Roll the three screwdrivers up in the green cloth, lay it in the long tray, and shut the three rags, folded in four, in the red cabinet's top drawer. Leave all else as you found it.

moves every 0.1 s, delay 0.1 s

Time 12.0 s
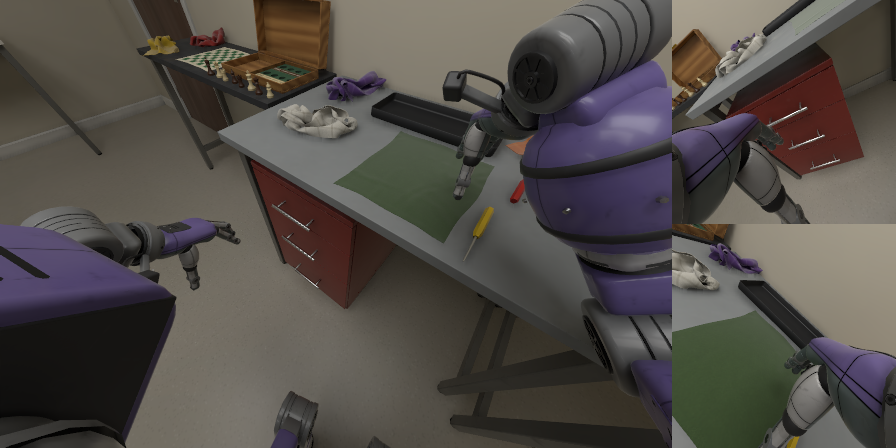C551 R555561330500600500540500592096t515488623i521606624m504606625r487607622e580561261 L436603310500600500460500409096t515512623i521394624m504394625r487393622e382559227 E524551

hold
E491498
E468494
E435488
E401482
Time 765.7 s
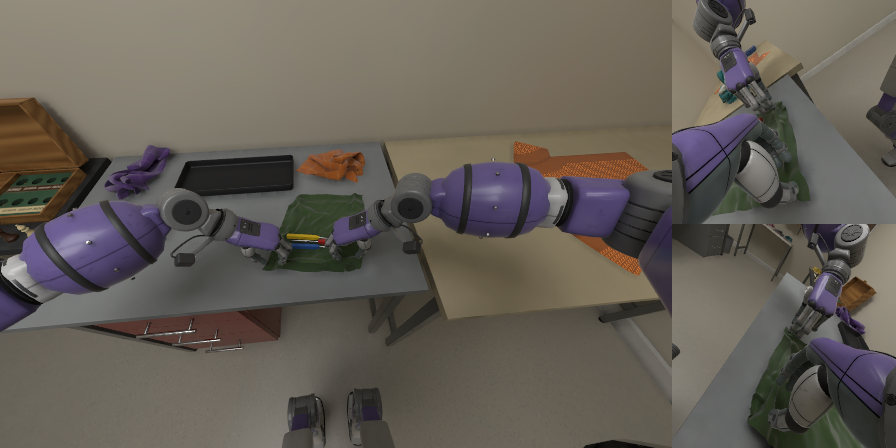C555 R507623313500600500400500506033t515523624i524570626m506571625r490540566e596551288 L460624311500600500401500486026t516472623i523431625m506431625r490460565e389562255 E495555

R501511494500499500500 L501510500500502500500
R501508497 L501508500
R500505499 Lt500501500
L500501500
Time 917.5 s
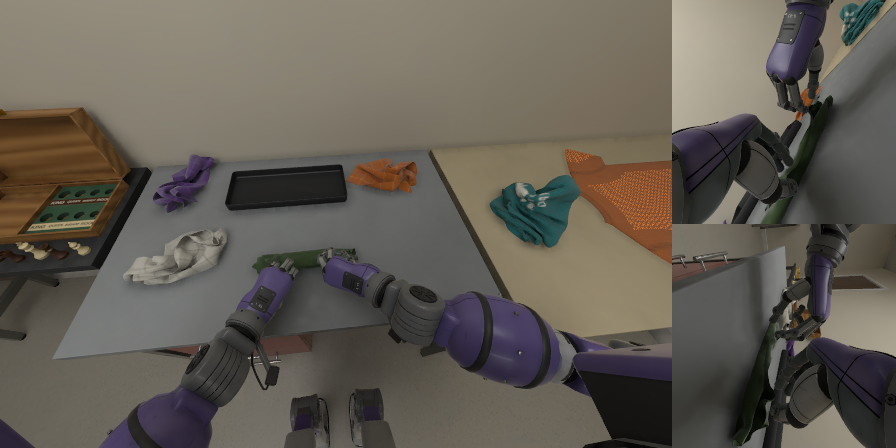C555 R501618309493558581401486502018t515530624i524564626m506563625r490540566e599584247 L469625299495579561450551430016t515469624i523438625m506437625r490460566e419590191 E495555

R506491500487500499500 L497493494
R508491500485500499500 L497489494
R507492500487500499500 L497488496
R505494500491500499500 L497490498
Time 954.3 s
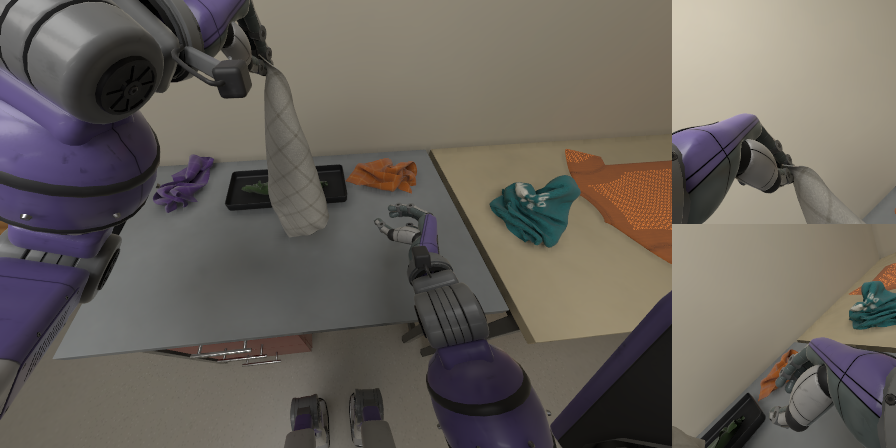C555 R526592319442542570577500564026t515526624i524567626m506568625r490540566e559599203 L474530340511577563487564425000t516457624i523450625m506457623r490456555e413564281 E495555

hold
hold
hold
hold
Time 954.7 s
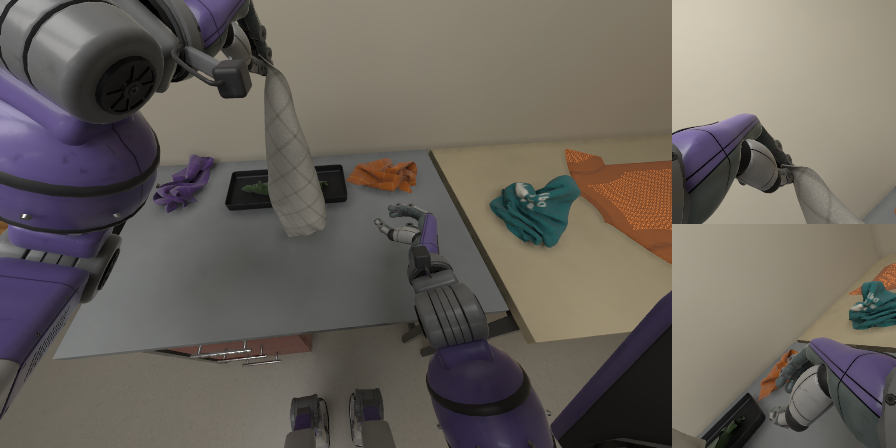C555 R526592319442542570577500564026t515526624i524567626m506568625r490540566e559599203 L474530340511577563487564425000t516457624i523450625m506457623r490456555e413564281 E495555

hold
hold
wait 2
L499500499500504500500
L498500499500508500500
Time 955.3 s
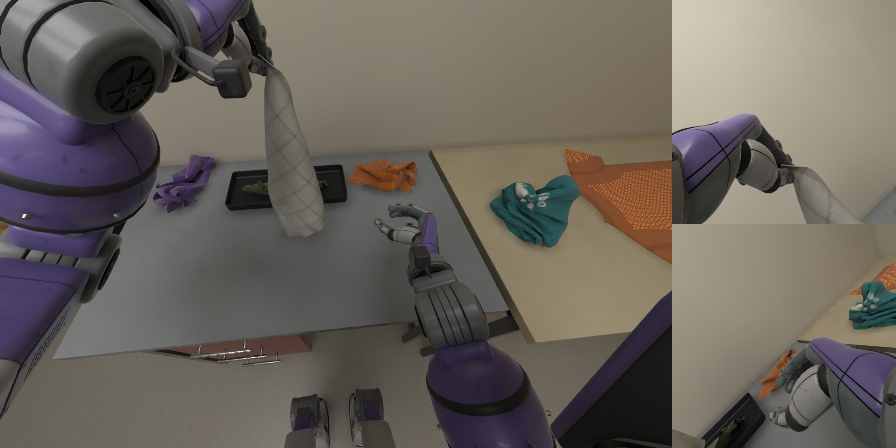C555 R526592319442542570577500564026t515526624i524567626m506568625r490540566e559599203 L474530340511577563487564425000t516457624i523450625m506457623r490456555e413564281 E495555

L496500498500511500500
L495501497500514499500
L495500497500515499500e478500481
L495500497501515499500e480499482
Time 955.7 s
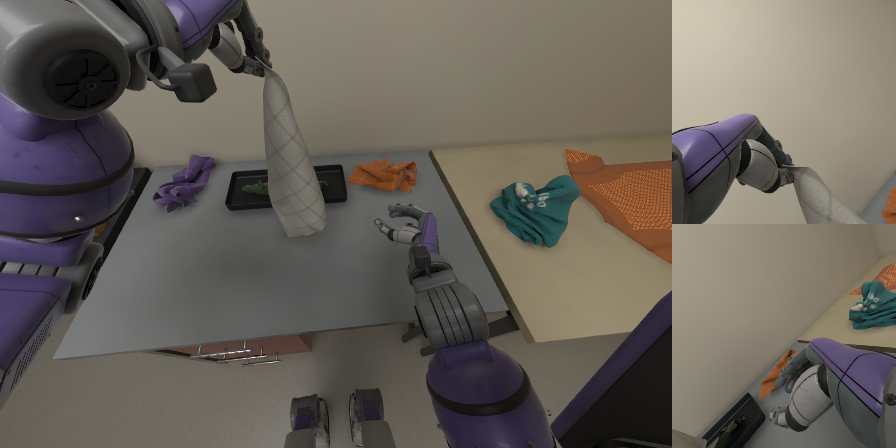C555 R526592319442542570577500564026t515526624i524567626m506568625r490540566e559599203 L473531339521577561475564427000t516457624i523450625m506457623r490456555e408565276 E495555

L496500497501515500500
L496501497500515500500
L495499497500515499500
L495500498500515499500
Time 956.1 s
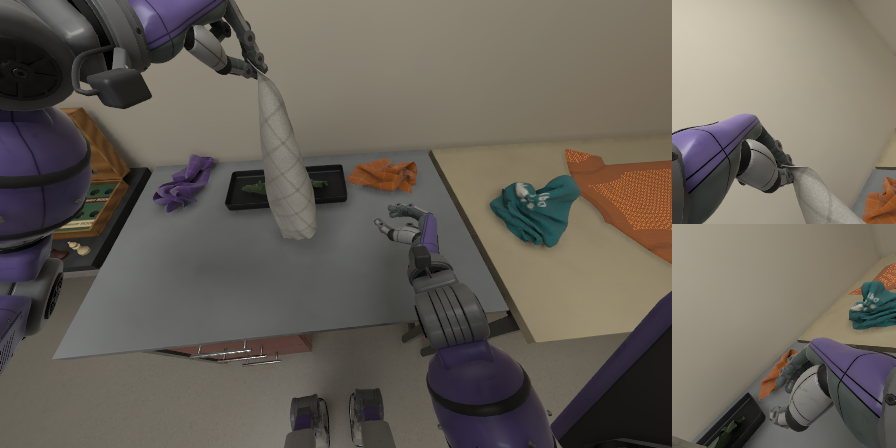C555 R526592319442542570577500564026t515526624i524567626m506568625r490540566e559599203 L472530337534576555460565435000t516457624i523450625m506457623r490456555e400564269 E495555

L496500498500515499500
L496500498500515499500
L496500498500515499500
L496500498500515500500
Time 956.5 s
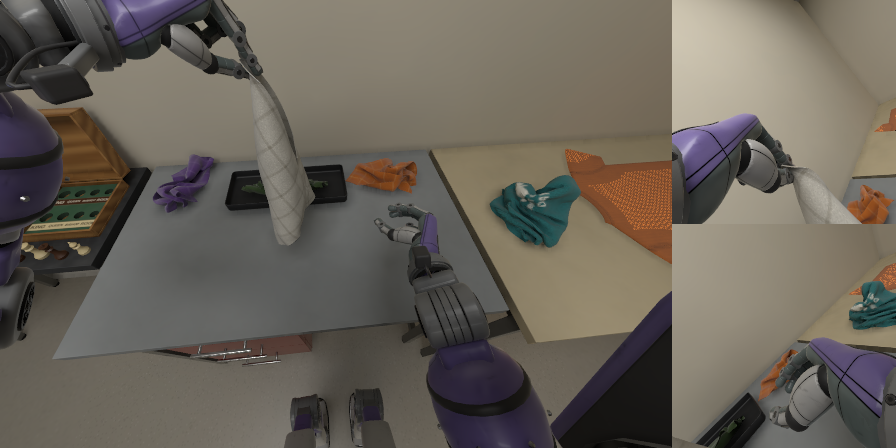C555 R526592319442542570577500564026t515526624i524567626m506568625r490540566e559599203 L470530336546576547448565445000t515457624i523451625m506457623r490456555e396563266 E495555

L496500498501515500500
L496500498501515499500
L497500498500515499500
L497500498500515500500
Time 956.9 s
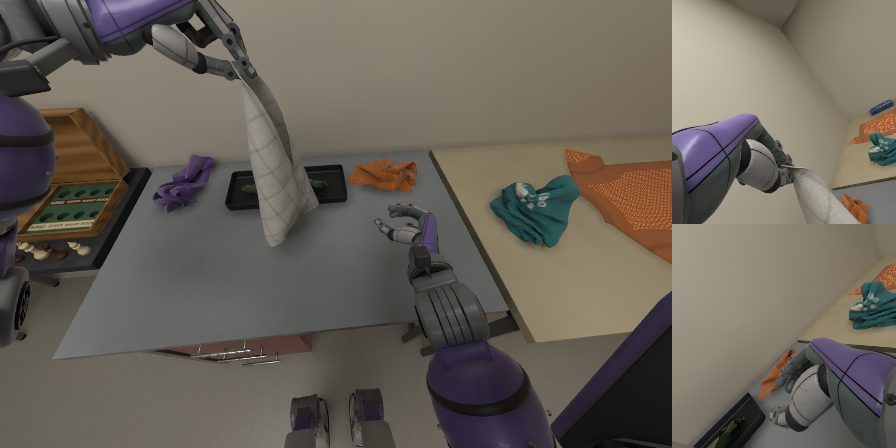C555 R526592319442542570577500564026t515526624i523567626m506568625r490540566e559599203 L469530335555575537438566459000t515457624i523451625m506457623r490456555e396562266 E495555

L496500498500515500500
L496500498500515500500
L497500498500515500500
L497500498500515500500
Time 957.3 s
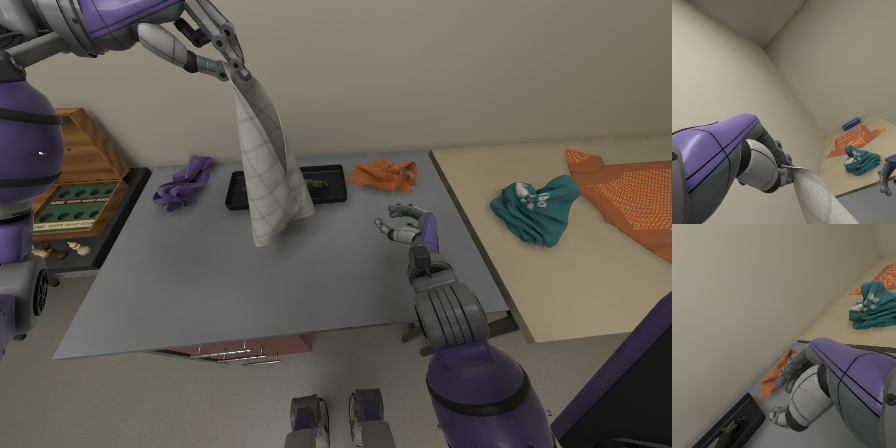C555 R526592319442542570577500564026t515526624i524567626m506568625r490540566e559599203 L467530333562575524430567473000t515457624i523451625m506457623r490456555e399562270 E495555

L498500498500512500500
L499500499500508500500
L499500499500505500500
hold
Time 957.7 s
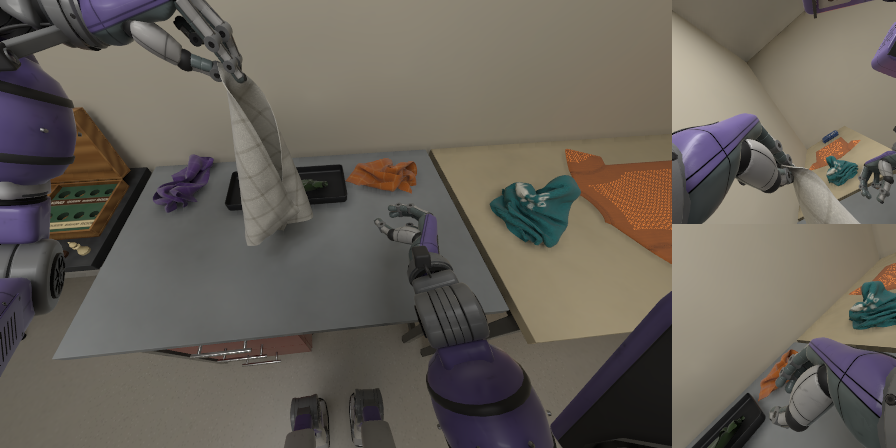C555 R526592319442542570577500564026t515526624i524567626m506568625r490540566e559599203 L467530332566574512427567486000t515457624i523451625m506457623r490456555e403561274 E495555

hold
hold
hold
hold
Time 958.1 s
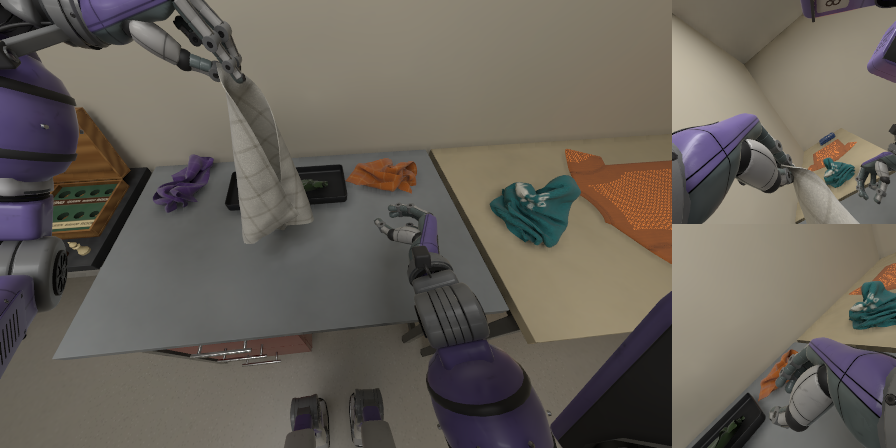C555 R526592319442542570577500564026t515526624i523567626m506568625r490540566e559599203 L466530332566574511427567488000t515457624i523451625m506457623r490456555e403561275 E495555

hold
hold
hold
hold
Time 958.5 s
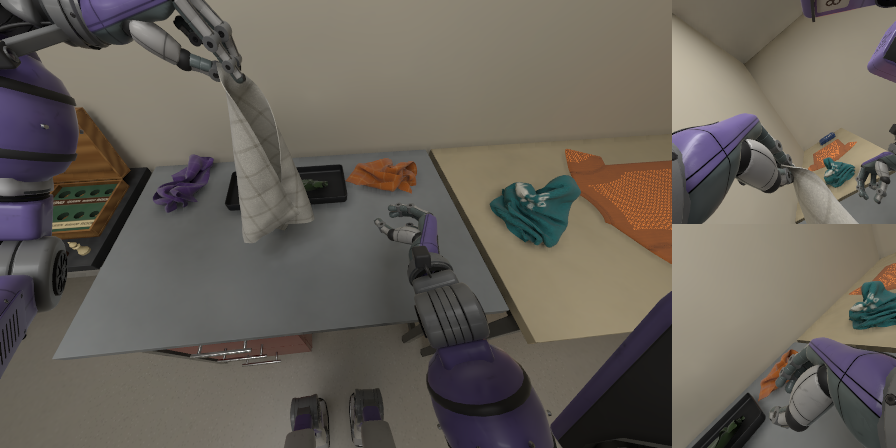C555 R526592319442542570577500564026t515526624i523567626m506568625r490540566e559599203 L466530332566574511427567488000t515457624i523451625m506457623r490456555e403561275 E495555

hold
hold
hold
hold
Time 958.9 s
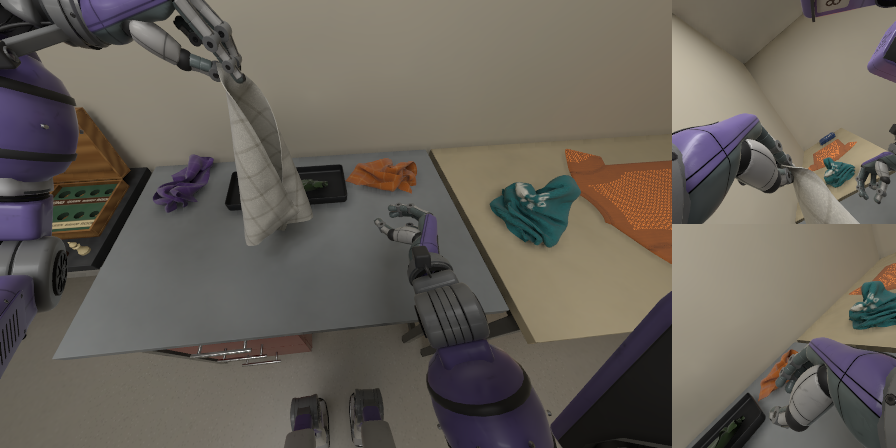C555 R526592319442542570577500564026t515526624i524567626m506568625r490540566e559599203 L466530332566574511427567488000t515457624i523451625m506457623r490456555e403561275 E495555

hold
hold
hold
hold
